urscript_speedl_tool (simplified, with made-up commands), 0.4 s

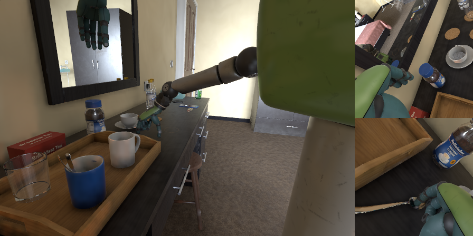R -119 304 755, 6 100 1, -100 6 -3, 50, tips 15 3 124, 15 91 125, 7 44 74, -10 40 66, -21 39 59. L -233 -54 594, 0 100 0, 54 0 -84, 96, tips 15 12 123, 21 -106 124, 4 -106 125, -13 -107 122, -28 -104 102. Camera 324, 1 28 96, 100 -3 0

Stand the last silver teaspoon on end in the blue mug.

right: speedl(in_tool([-0.012, -0.012, -0.005, 0.01, 0.01, 0.21]), a=5)
right: rq_move(124)
right: set_thumb([0.000, 0.000, 0.000])
right: set_index([0.000, 0.000, 0.000])
right: set_middle([0.000, 0.000, 0.000])
right: set_ring([0.000, 0.000, 0.000])
right: set_little([0.000, 0.000, 0.000])
left: speedl(in_tool([0.000, 0.000, 0.000, 0.00, 0.00, 0.00]), a=5)
left: rq_move(0)
left: set_thumb([0.000, 0.000, 0.000])
left: set_index([0.000, 0.000, 0.000])
left: set_middle([0.000, 0.000, 0.000])
left: set_ring([0.000, 0.000, 0.000])
left: set_little([0.000, 0.000, 0.000])
